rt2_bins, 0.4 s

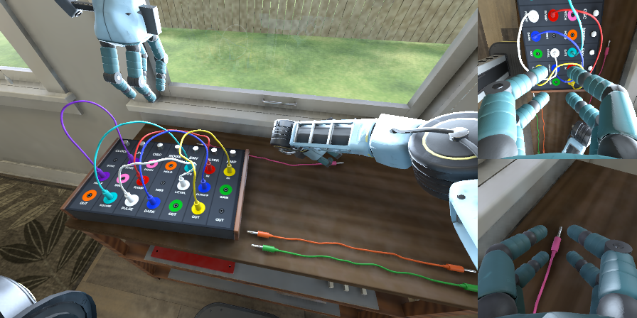R 614 -197 84, 40 -74 -55, -88 -48 0, 22, tips 19 -19 131, 19 19 131, -19 19 131, -19 -19 131. L 429 239 360, 0 8 -100, 100 0 0, 21, tips 18 19 131, 19 -19 131, -19 -18 131, -19 19 131. Base. Camera 132 15 538, 66 12 -75, 18 -98 0

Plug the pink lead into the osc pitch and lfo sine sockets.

0 142 107 95 93 109 131 205 128 128 128 128 128 128 128 128 128 128 128 128 128 128 128 128 128 128 207 128 128 128 128 128 128 128 128 128 128 128 128 128 128 128
